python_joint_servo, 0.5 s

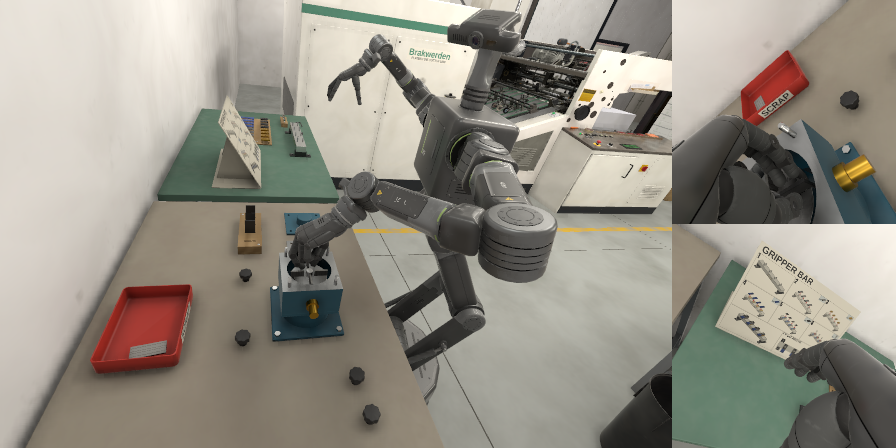R joints 120 91 -82 125 -89 91 -146, 331 -385 366, 0 0 -100, 100 0 0, 96, tips 15 -12 123, 21 106 124, 4 106 125, -13 107 122, -28 104 102. L joints 94 82 -108 132 40 -70 78, 389 351 142, 4 7 -100, -96 -28 -6, 13, tips 15 -33 124, 23 -61 126, 6 -61 125, -10 -40 66, -22 -39 59. Torso joints 391. Base. Camera 373 945 641, -5 -84 -54, -99 -2 13
right.servo_j([2.091, 1.592, -1.431, 2.182, -1.561, 1.582, -2.553])
right.gripper.move(0.096)
right.move_thumb(0.015, -0.012, 0.123)
right.move_index(0.021, 0.106, 0.124)
right.move_middle(0.004, 0.106, 0.125)
right.move_ring(-0.013, 0.107, 0.122)
right.move_little(-0.028, 0.104, 0.102)
left.servo_j([1.645, 1.425, -1.887, 2.312, 0.699, -1.218, 1.363])
left.gripper.move(0.013)
left.move_thumb(0.015, -0.033, 0.124)
left.move_index(0.023, -0.061, 0.126)
left.move_middle(0.006, -0.061, 0.125)
left.move_ring(-0.010, -0.040, 0.066)
left.move_little(-0.022, -0.039, 0.059)
torso.move(0.391)
base.move(0.000, 0.000, 0.000)

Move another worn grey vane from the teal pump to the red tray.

left.servo_j([1.731, 1.573, -1.781, 2.266, 0.975, -1.172, 1.061])
left.gripper.move(0.014)
left.move_thumb(0.015, -0.032, 0.124)
left.move_little(-0.021, -0.039, 0.060)
